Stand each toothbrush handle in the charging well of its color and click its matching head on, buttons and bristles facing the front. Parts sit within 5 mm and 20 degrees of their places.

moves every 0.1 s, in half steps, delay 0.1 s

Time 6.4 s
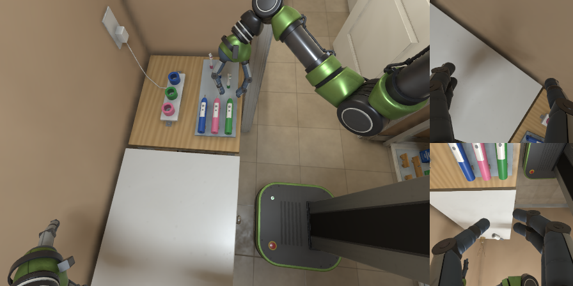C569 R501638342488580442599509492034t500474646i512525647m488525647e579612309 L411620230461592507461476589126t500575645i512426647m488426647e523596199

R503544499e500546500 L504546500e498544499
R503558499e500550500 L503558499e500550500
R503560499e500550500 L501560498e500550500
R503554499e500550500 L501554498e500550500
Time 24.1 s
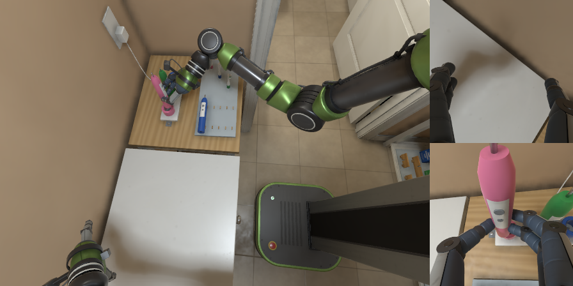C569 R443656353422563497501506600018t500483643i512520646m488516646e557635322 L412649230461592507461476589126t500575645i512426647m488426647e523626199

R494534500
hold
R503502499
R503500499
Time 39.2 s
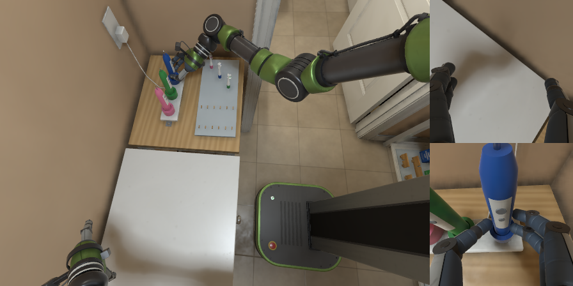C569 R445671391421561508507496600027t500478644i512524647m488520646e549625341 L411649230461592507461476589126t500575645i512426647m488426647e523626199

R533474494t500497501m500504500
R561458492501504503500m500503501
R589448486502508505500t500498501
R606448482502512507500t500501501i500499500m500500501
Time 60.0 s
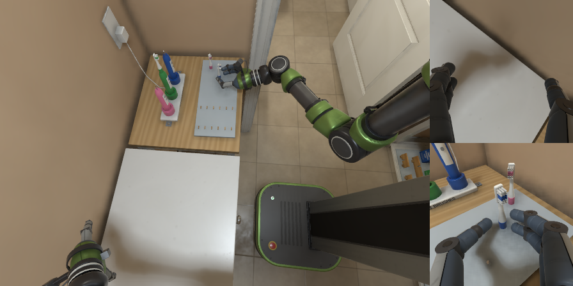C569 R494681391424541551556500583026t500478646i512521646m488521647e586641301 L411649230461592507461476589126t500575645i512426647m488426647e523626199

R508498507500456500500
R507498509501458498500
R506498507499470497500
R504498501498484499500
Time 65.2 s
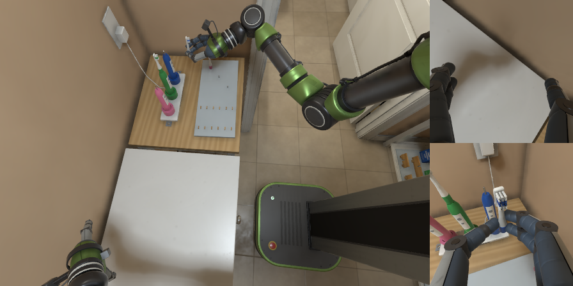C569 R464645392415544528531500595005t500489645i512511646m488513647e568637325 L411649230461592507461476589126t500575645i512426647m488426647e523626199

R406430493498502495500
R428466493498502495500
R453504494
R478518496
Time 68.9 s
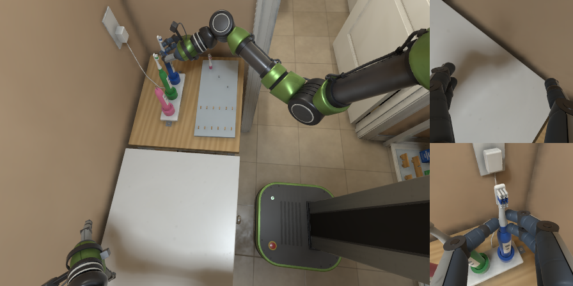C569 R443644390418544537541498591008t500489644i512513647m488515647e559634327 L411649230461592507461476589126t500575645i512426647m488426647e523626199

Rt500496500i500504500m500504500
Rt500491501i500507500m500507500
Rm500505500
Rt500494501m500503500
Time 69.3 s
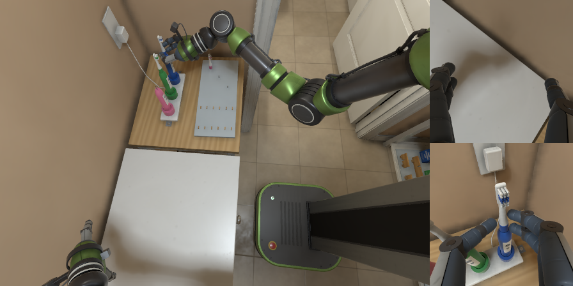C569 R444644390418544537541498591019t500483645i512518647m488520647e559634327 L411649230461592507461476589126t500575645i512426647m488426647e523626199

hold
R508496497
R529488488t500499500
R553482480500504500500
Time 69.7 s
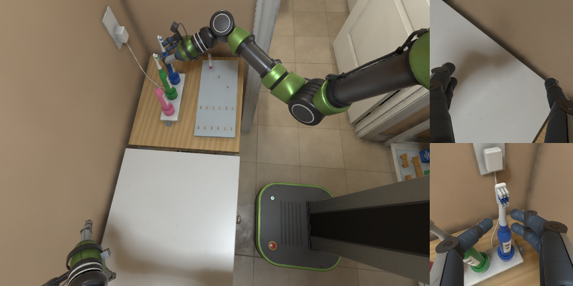C569 R444644390418544537540498591025t500479645i512521647m488521647e559634327 L411649230461592507461476589126t500575645i512426647m488426647e523626199

R578502477501514503500
R589528482503524503500
R593556488503534503500
R590570495502538505500
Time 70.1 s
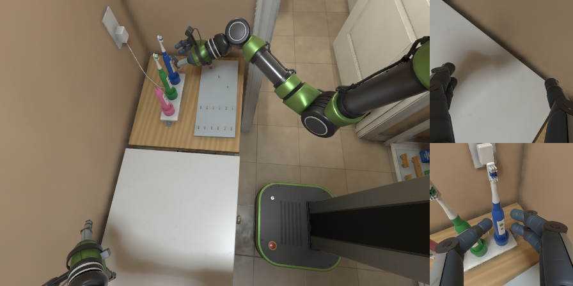C569 R457646386422543545549498587026t500478645i512521647m488521647e568638319 L412649230461592507461476589126t500575645i512426647m488426647e523626199

R587578498502540505500
R584582499502540505500
R581584502503540503500
R578586509503540503500
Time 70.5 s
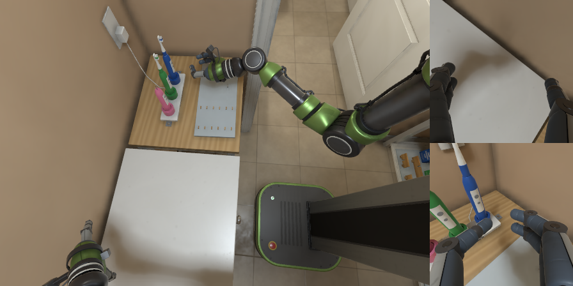C569 R472659386434540563568499573026t500478645i512521647m488521647e582641305 L411649230461592507461476589126t500575645i512426647m488426647e523626199

R568584525503540503500
R555580541503538503500
R534564550501532503500
R519548550501524503500
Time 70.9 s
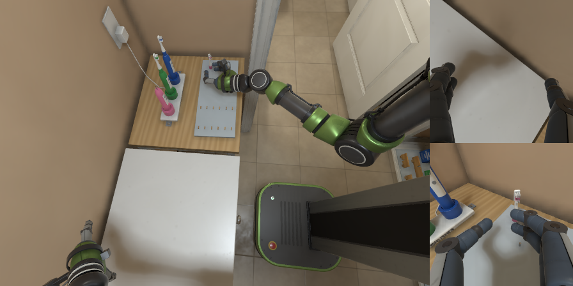C569 R484674392449538577584499555026t500478645i512521647m488521647e589641298 L412649230461592507461476589126t500575645i512426647m488426647e523626199

R508526535
R503510519500508500500
hold
hold
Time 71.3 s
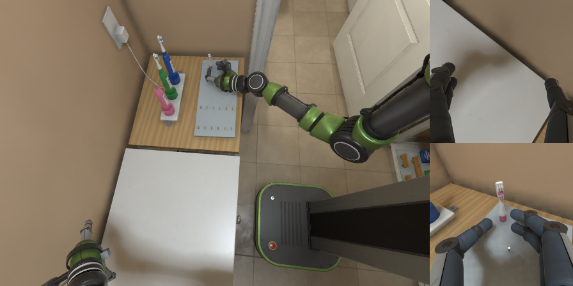C569 R486679398456538582588500547026t500478645i512521647m488521647e586641301 L411649230461592507461476589126t500575645i512426647m488426647e523626199

hold
R490506515
R479514532501498503500
R475516542
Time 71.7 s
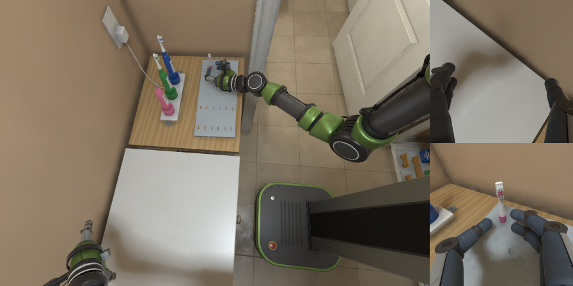C569 R485679399456538582588500547026t500478645i512521647m488521647e586641301 L412649230461592507461476589126t500575645i512426647m488426647e523626199

R479516537
R489508523
hold
hold
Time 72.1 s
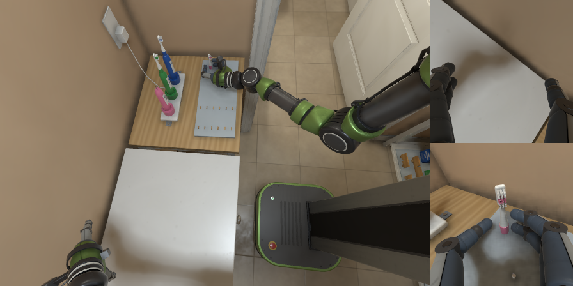C569 R481682405455537582588500548026t500478645i512521647m488521647e580641307 L411649230461592507461476589126t500575645i512426647m488426647e523626199

Rt500504500i500495500m500495500
Rt500505500i500494500m500494500
hold
Rt500505500i500494499m500494499
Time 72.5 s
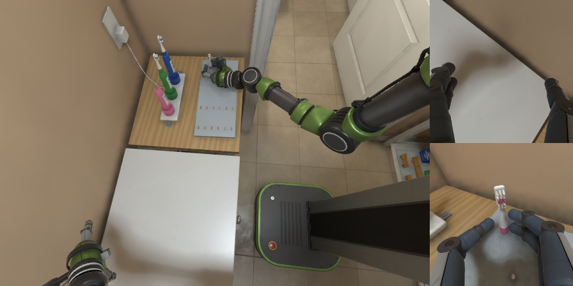C569 R481682405455537582588500548018t500482645i512517647m488517647e580641307 L412649230461592507461476589126t500575645i512426647m488426647e523626199

Rt500505500i500494499m500494499
Rt500505500i500494500m500499500
Rt500505500i500495500
Rt500499500i500495500m500501500
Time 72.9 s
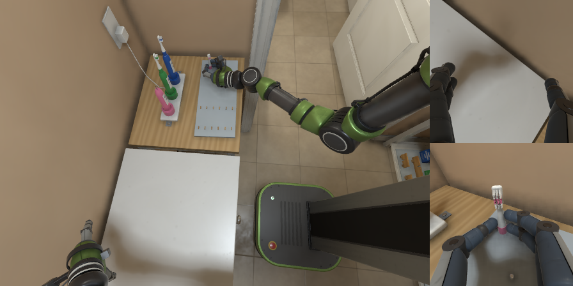C569 R481682405456537582588500548009t500486646i512512647m488514647e580641307 L412649230461592507461476589126t500575645i512426647m488426647e523626199

Rt500502499i500498499m500496499
Rt500506497i500496498m500494498
Rt500510496i500495497m500492497
hold
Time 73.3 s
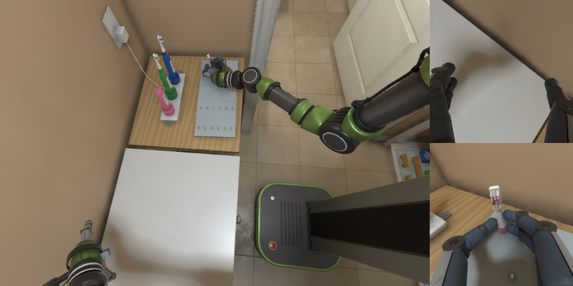C569 R481682405455537582588500548008t500487645i512510647m488513647e580641307 L411649230461592507461476589126t500575645i512426647m488426647e523626199

hold
R501492498i500494498m500494498
R503484499
R503474499
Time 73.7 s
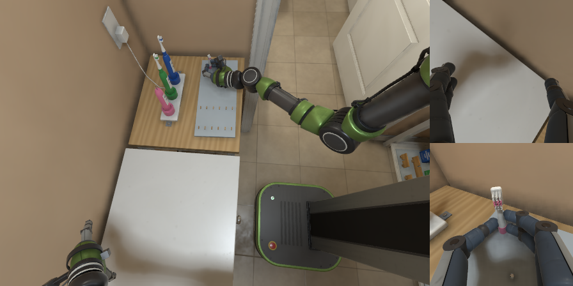C569 R481682405456537582588500548007t500488645i512510646m488513646e580641307 L411649230461592507461476589126t500575645i512426647m488426647e523626199

R503470499
R503476499
hold
hold
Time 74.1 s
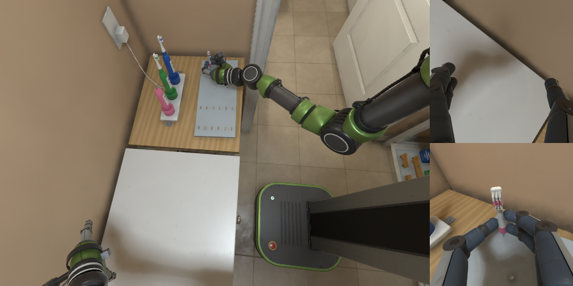C569 R481677405455537582588500548007t500488645i512510646m488513646e581641307 L412649230461592507461476589126t500575645i512426647m488426647e523626199

hold
R494464489498496499500t500510496i500492497m500492497
R484432476498490499500t500517492i500487494m500486495
R469414453499478497500t500521489i500483492m500483493
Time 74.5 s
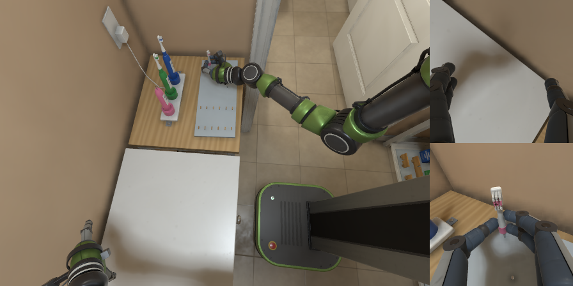C569 R480674404454537581587500549006t500488645i512510646m488513646e581641306 L411649230461592507461476589126t500575645i512426647m488426647e523626199

R456414433497468497500
R446418418496462494500i500483492m500483493
R440422414496460494500
R439424411496460494500
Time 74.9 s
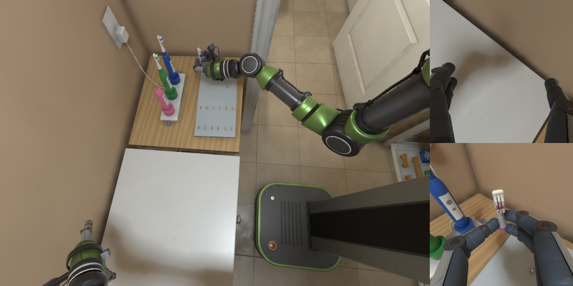C569 R472660392441540570577499564004t500490644i512510646m488512646e581641306 L412649230461592507461476589126t500575645i512426647m488426647e523626199

R439426411495460496500
R439428411495458496500
R437428410495458496500
R434430411497458497500
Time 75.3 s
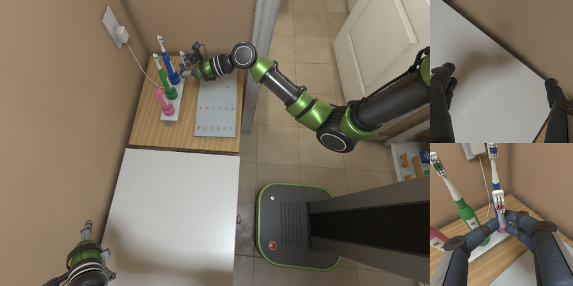C569 R460647377427544553558499581004t500490644i512510646m488512646e578641308 L411649230461592507461476589126t500575645i512426647m488426647e523626199

R432432411495456496500
R429436414496456494500
R430444421496458494500
R445476439497466497500
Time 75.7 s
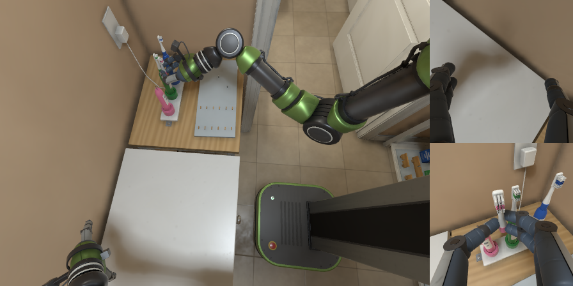C569 R447635361418547531536500593004t500490644i512510646m488512646e568639314 L411649230461592507461476589126t500575645i512426647m488426647e523626199

R462508459496476499500
R483518478
R496512490
hold
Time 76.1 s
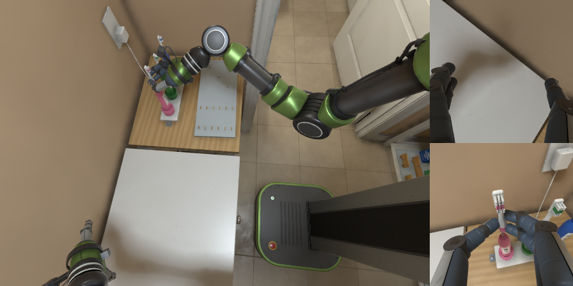C569 R440636354415549519523501597004t500490644i512510646m488512646e561637317 L411649230461592507461476589126t500575645i512426647m488426647e523626199

hold
hold
R503500499501498498500
R505504498
R507506498501498498500i500482491m500483492
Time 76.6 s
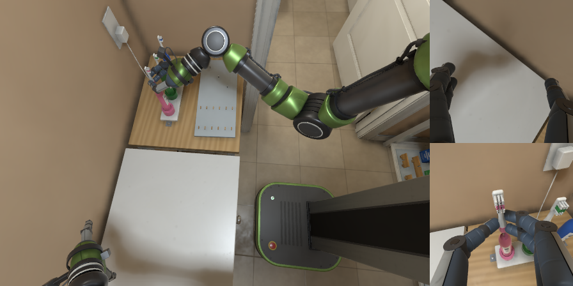C569 R440636353415549519522501598004t500490644i512510646m488512646e561637317 L411649230461592507461476589126t500575645i512426647m488426647e523626199

R505510498
R503512499
R503512499
R503508499
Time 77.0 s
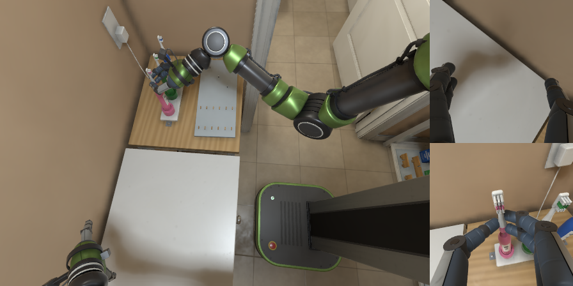C569 R440638353415550518521501598004t500490644i512510646m488512646e561637317 L412649230461592507461476589126t500575645i512426647m488426647e523626199

R503504499
hold
hold
R503508499
R503518499
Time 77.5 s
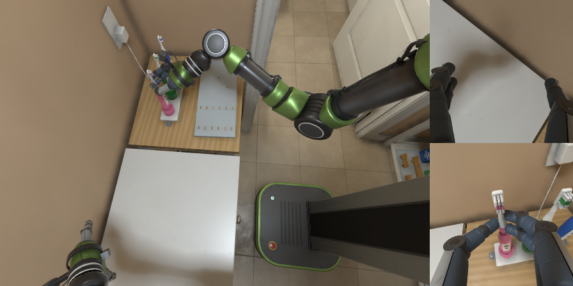C569 R440639353415550518521501598004t500490644i512510646m488511646e562637317 L412649230461592507461476589126t500575645i512426647m488426647e523626199

R503526499t500519491
R502532501
R500536500
R500538500
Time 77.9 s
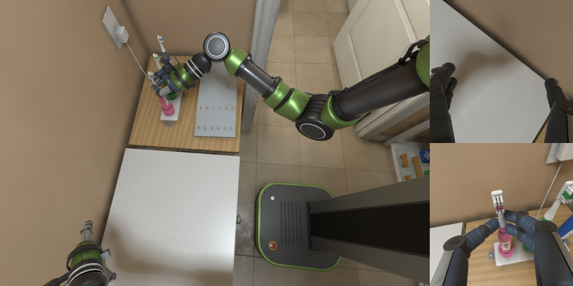C569 R440642353415549518521501598004t500490644i512510646m488511646e562637316 L412649230461592507461476589126t500575645i512426647m488426647e523626199

R500544500t500520489i500484492m500484493
R500550500498500495500
R499546502
hold
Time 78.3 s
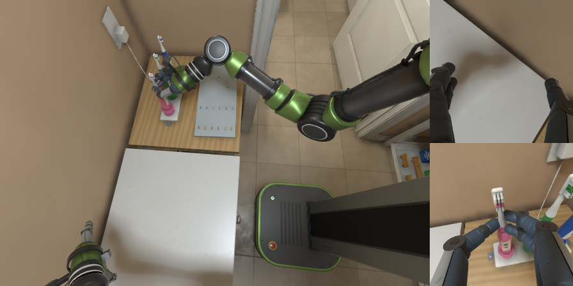C569 R440643353414548519521500598004t500490644i512510646m488511645e563637316 L412649229461592507461476589126t500575645i512426647m488426647e523625199

hold
R502520501500500496500
R502502501501500498500t500515494i500487495m500488496
R500500500t500505498i500495499m500496499
